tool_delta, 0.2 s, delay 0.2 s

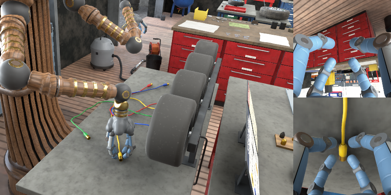R -42 807 955, 4 98 -22, 82 -15 -55, 39, tips 0 -28 178, 30 1 178, 0 31 179, -30 0 179. L 5 580 2179, 44 77 45, -90 39 21, 47, tips 0 34 179, 33 0 178, 0 -33 179, -33 0 178. Base. Camera 829, 5 47 88, 100 -10 0

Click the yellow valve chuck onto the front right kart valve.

R501500510499500500465t500516493i476499488m500473487r527500487 L501498501500500500501t500500500i500500500m500499500r500500500 B500500500
